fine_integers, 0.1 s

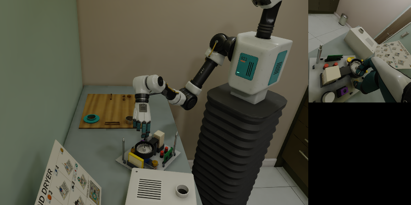R 495 -186 122, 4 1 -100, 56 83 3, 21, tips 15 29 125, 24 65 125, 7 65 125, -10 41 62, -21 39 56. Base. Camera 1077 464 761, -61 -63 -48, -75 66 8
49523,-18645,12162,9078,29673,291,2114,1458,2889,12455,2394,6501,12513,668,6505,12521,-997,4054,6220,-2144,3930,5585,0,0,0

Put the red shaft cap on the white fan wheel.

45980,-23624,10900,6274,30525,293,2090,1457,2906,12456,2394,6475,12507,663,6485,12519,-997,4055,6412,-2072,3843,5786,-2,3,1
